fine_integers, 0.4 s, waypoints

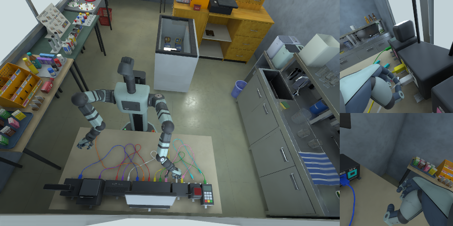R 462 -307 133, 42 0 -91, 1 -100 0, 22, tips 13 15 91, 14 63 92, 5 37 63, -8 33 56. L 616 417 37, 44 4 -90, 9 -100 0, 0, tips 13 -31 90, 16 -45 92, 5 -37 53, -9 -36 48. Base. Camera 863 217 1336, -55 8 -83, -3 99 12
46229,-30712,13340,-30670,-84,-6755,2200,1340,1536,9052,1351,6325,9172,536,3666,6260,-827,3349,5563,61605,41741,3691,-30380,-1355,-7033,0,1259,-3114,8993,1574,-4464,9193,519,-3749,5316,-860,-3580,4785,0,0,0

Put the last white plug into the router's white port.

46208,-30718,13366,-30668,-84,-6754,2174,1327,1552,9079,1325,6348,9183,536,3671,6266,-828,3349,5573,61813,41596,3712,-30392,-1286,-7059,1026,1489,-2298,9061,1456,-5536,9149,519,-3642,5976,-821,-3422,5453,-16,3,2
